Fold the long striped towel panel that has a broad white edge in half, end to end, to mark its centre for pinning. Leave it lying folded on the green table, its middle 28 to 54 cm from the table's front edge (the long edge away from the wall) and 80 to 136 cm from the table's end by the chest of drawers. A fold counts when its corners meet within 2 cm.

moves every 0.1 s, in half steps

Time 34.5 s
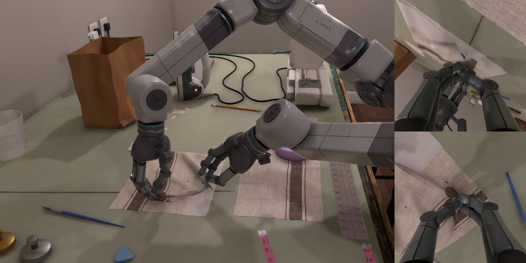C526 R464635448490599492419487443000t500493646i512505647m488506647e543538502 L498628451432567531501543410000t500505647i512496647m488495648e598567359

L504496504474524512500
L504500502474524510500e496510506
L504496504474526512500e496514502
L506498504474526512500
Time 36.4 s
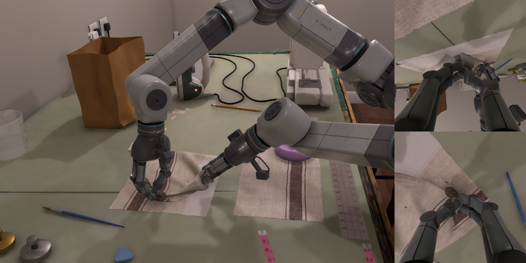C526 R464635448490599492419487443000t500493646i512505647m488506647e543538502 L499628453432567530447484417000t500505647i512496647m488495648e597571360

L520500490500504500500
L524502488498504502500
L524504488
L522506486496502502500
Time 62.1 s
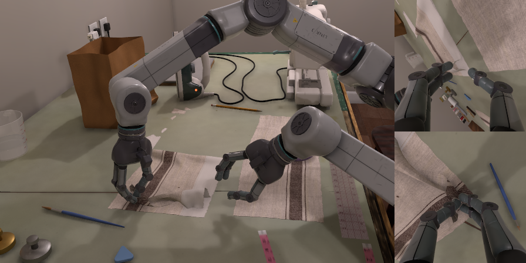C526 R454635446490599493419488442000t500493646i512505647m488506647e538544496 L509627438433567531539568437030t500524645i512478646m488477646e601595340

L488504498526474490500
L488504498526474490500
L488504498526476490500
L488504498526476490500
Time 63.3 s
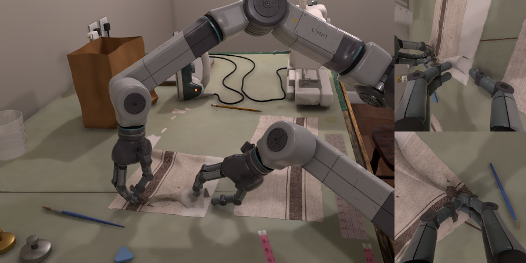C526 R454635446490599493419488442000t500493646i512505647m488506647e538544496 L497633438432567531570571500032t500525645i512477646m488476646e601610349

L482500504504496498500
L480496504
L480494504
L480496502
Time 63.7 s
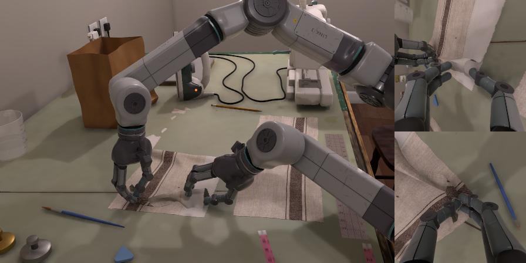C526 R454635446490599493419488442000t500493646i512505647m488506647e538544496 L492633439433567531571570501032t500525645i512477646m488476646e599609353

L482496502
L482496502
L482496500
L484496492
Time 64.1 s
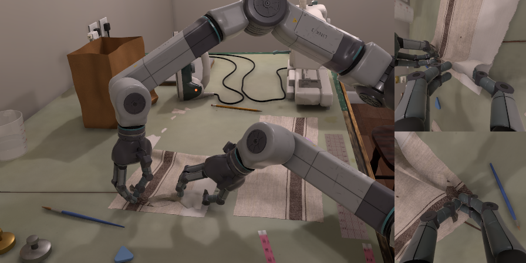C526 R454635446490599493419488442000t500493646i512505647m488506647e538544496 L488633439433567531571570501032t500525645i512477646m488476646e598608357

L488496486
L492496480
L494494478
L498494478
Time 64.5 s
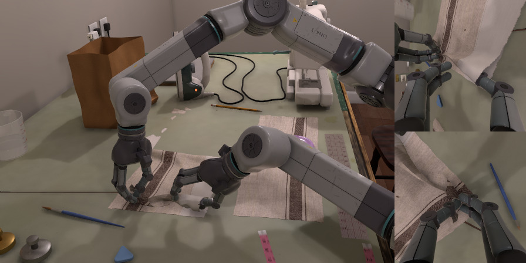C526 R454635446490599493419488442000t500493646i512505647m488506647e538544496 L485633435433567531571570501032t500525645i512477646m488476646e598608356

L500494480
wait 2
L502496500
hold
L504496498
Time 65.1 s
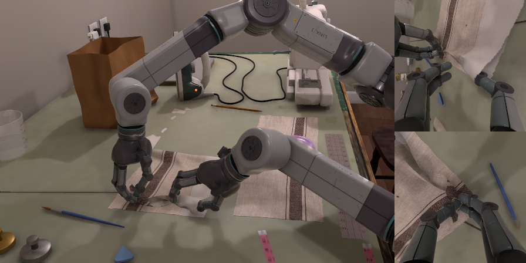C526 R454635446490599493419488442000t500493646i512505647m488506647e538544496 L485632433433567531571570501032t500525645i512477646m488476646e598608355

L514496494e502500490
L524496490502500500500e506504480
L528496490e510508476
L530496490e510508478
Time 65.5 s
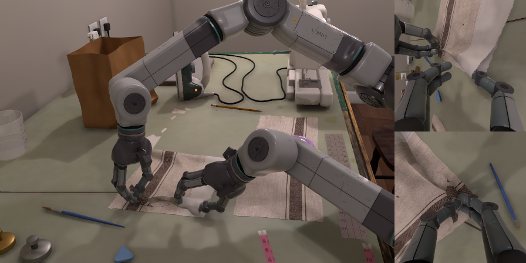C526 R454635446490599493419488442000t500493646i512505647m488506647e538544496 L488632431433567531571571502032t500525645i512477646m488476646e600609350

L530498490
R502496500 L530496488
L530494490
L530492490
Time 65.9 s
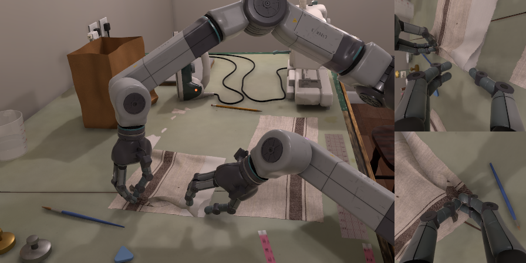C526 R454635446490599493419488442000t500493646i512505647m488506647e537544496 L494632429433567531571571502032t500525645i512477646m488476646e602610345

L528488492
L526484492
L524480494
L522480494
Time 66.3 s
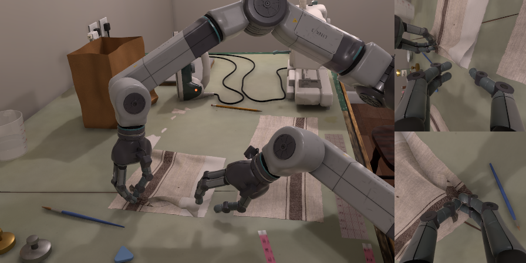C526 R454635446490599493419488442000t500493646i512505647m488506647e537544496 L499630427433567531571570502032t500525645i512477646m488476646e604611341

L514486496
hold
hold
hold
hold
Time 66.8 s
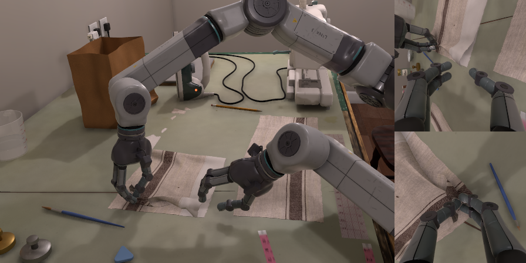C526 R454635446490599493419488442000t500493646i512505647m488506647e537544496 L501628427433567531571570502032t500525645i512477646m488476646e604610340

L492496500500498502500
L482494500
L476496502
L478496502
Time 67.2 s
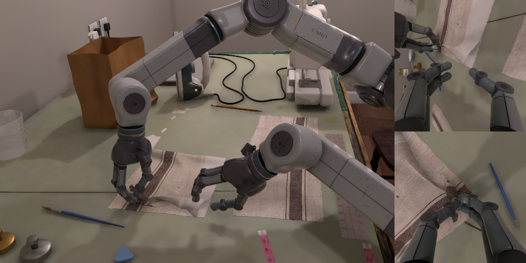C526 R454635446490599493419488442000t500493646i512505647m488506647e537544496 L496628427432567531571571502032t500525645i512477646m488476646e603610342

L478496500
L476496500e490486518
L476498502e488486520
L478498502
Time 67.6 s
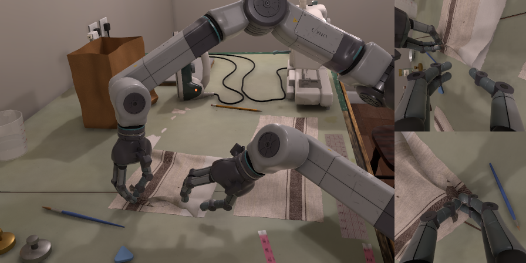C526 R454635446490599493419488442000t500493646i512505647m488506647e538543496 L491628427432567531571571502032t500525645i512477646m488476646e601607345

L480502504
L480504502
L486512500
L492516498
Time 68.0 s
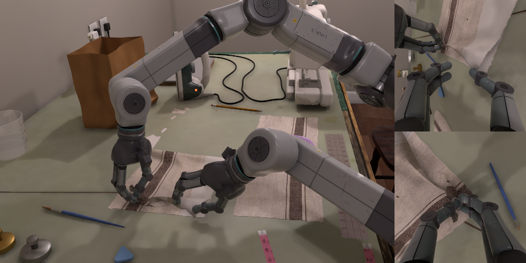C526 R454635446490599493419488442000t500493646i512505647m488506647e538544496 L487631428432567531571571502032t500525645i512477646m488476646e600607349

L500516492
L506512490
L508506492
hold
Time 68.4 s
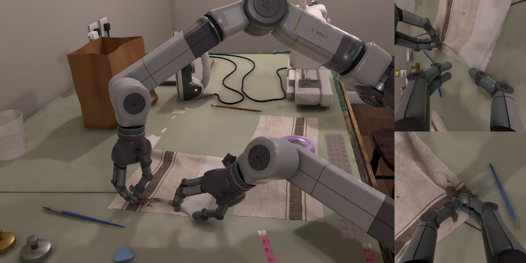C526 R454635446490599493419488442000t500493646i512505647m488506647e538544496 L487633427432566531570571503032t500525645i512477646m488476646e601609348

hold
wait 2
L506498500498502500500
L510498500t500501501i500500501
L512498500
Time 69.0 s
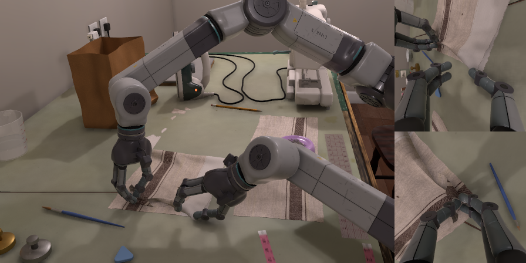C526 R454635446490599493419488442000t500493646i512505647m488506647e537544496 L488634427432567531571571501031t500524645i512476646m488476646e601609348

L512498500
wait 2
Lt500503501
hold
Rt500515493m500489495
Rt500507496i500496497m500497497
Rt500490499i500512499m500511499 Lt500504500
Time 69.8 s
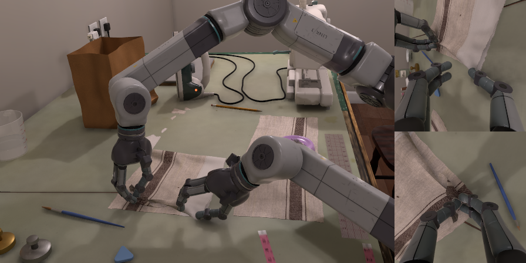C526 R454635446490599493419488442000t500493646i512505647m488506647e537544496 L489634427432567531571571501030t500524646i512476647m488476646e601610347

Rt500479499i500522499m500521499
Rt500476500i500524499m500523500
Rt500484500i500516500m500516501 Lt500504501
Lt500504501
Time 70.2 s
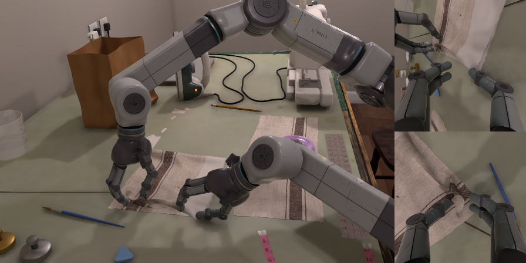C526 R454635446490599493419488442038t500472645i512527646m488527646e537544496 L489634427432567531571571501031t500524645i512476647m488476646e601610347

hold
Lt500504501
Lt500505501
hold
R504494500e490514496
Re490516500
R502492500 Lt500505502
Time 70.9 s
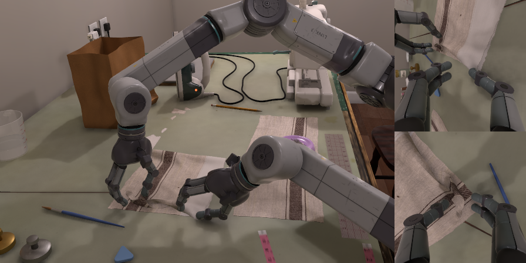C526 R454635446490599493419488443041t500470645i512528646m488529647e537544497 L489634427432567531571571501031t500525645i512476647m488476646e601610347

Re490516498
hold
hold
hold
R504498500
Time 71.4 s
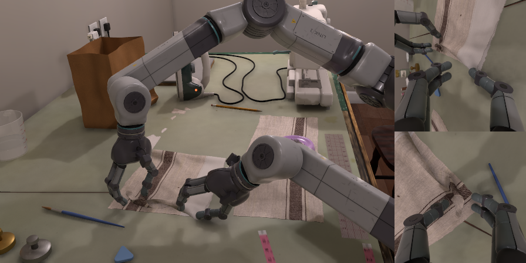C526 R454635446490599493419488442041t500470645i512528646m488529647e537545497 L489633427432567531571571501032t500525646i512476647m488476646e601610347

R504500500
R502502500
Lt500505501
hold
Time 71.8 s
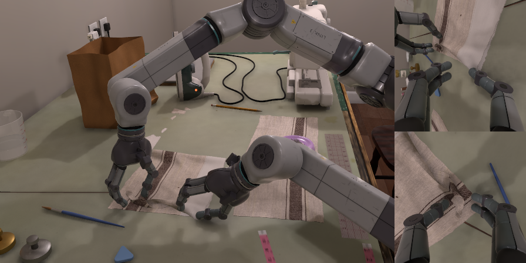C526 R454636446490599493419488443041t500470645i512528646m488529647e537545497 L489633427432567531571571501032t500525646i512476647m488476646e601610347

hold
R496496498t500505500i500495500m500494500
R488496494t500511500i500489500m500489500
R484498492t500502500i500499500m500498500
R482496492t500506499i500495499m500495499
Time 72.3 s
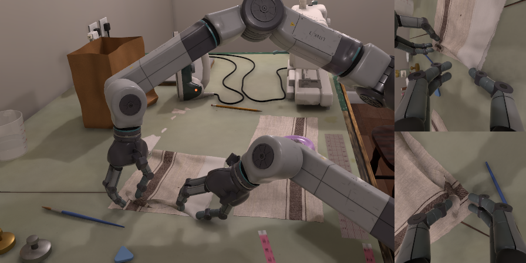C526 R451636445490599493419488442027t500477645i512522646m488522647e535547495 L489633427432567531571571501032t500525646i512476647m488476646e601610347

R482496494t500502500i500497500m500496500
R484496492t500504500
R484496492t500503501i500497501m500496500 Lt500506500
R482496494t500502500i500499500
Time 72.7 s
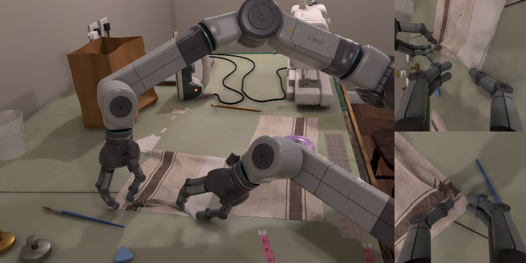C526 R447636443490599493419488442022t500480645i512519646m488518647e533550492 L489633427432567531571571501032t500525646i512476647m488476646e601610347

R482496494t500507498i500495499m500494498
R484496492t500502500i500498500m500498500 Lt500505501
R484496492t500506499i500495499m500495499
R486496494t500498501i500500501m500502501
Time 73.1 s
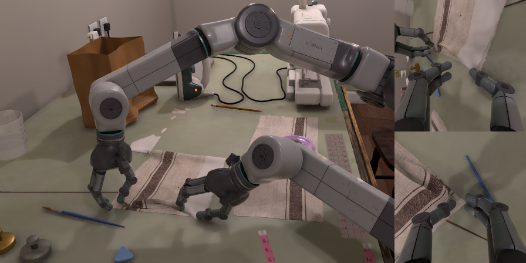C526 R442636442490599493419488442014t500484645i512516646m488515646e531553488 L489633427432567531571571501032t500525645i512476647m488476646e601610347

R494496496
R500496498 Lt500505502
Ri500501500
Rm500501500
hold
Lt500504501
R502496502
